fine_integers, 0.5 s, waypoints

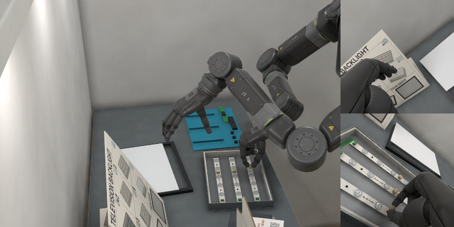R 344 -74 840, 5 -2 -100, 100 -8 5, 0, tips 17 36 124, 16 57 125, 7 45 63, -10 43 56, -22 42 51. L 553 64 1053, 0 0 -100, -100 0 0, 96, tips 15 12 123, 21 -106 124, 4 -106 125, -13 -107 122, -28 -104 102. Base. Camera 685 1439 1827, -5 -89 -46, -99 9 -5
34431,-7421,83957,22747,20939,412,0,1725,3613,12403,1607,5660,12518,669,4467,6319,-1010,4319,5567,-2212,4203,5066,55347,6407,105310,22213,-22209,-39,9600,1509,1196,12310,2109,-10563,12424,397,-10616,12531,-1254,-10692,12153,-2814,-10436,10223,0,0,0

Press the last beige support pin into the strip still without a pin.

34329,-7477,83562,22564,20785,219,44,1925,6113,11303,2057,3179,11331,667,4470,6312,-1022,4342,5554,-2175,4204,5057,55341,6415,105310,22209,-22205,-35,9600,1505,1195,12310,2112,-10563,12425,396,-10616,12531,-1257,-10692,12153,-2817,-10434,10224,0,-4,-2
